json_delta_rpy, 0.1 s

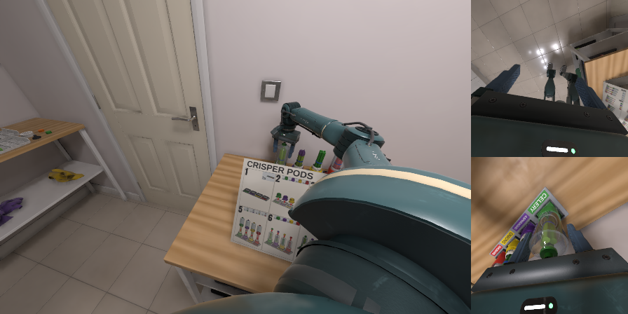R 423 -645 142, -1 0 -100, 99 17 -1, 67. L 472 236 385, 0 0 -100, 0 -100 0, 110. Base. Head -41 36. Camera 95 -58 570, 61 -53 -58, -66 -75 0

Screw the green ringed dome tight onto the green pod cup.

{"right": {"position": {"x": -0.1, "y": 0.0, "z": 0.0}, "rotation": {"roll": -0.1, "pitch": -0.2, "yaw": 11.3}, "grip": 0.58}}
